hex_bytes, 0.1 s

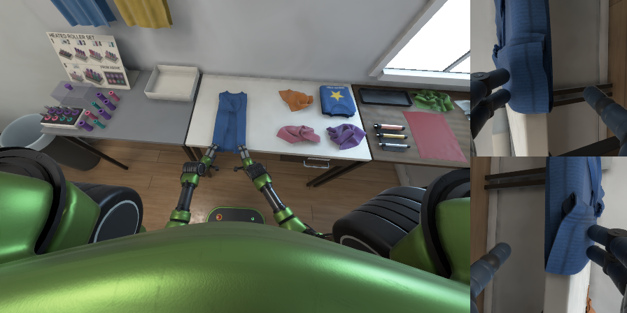R 38 840 400, -30 37 88, -12 -93 35, 77, tips 0 -48 146, 12 46 147, -12 46 147. L -119 841 407, 39 37 84, -16 93 -34, 74, tips 0 44 145, 12 -47 146, -12 -47 147. Base. Head 3 66. Camera 1600, 0 91 41, 100 0 0

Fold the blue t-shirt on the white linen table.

80F8347F87A78018067478008108008007ED8008007EE8008127CF7F685E8028037C38007E9800800812800800812800800800800800800
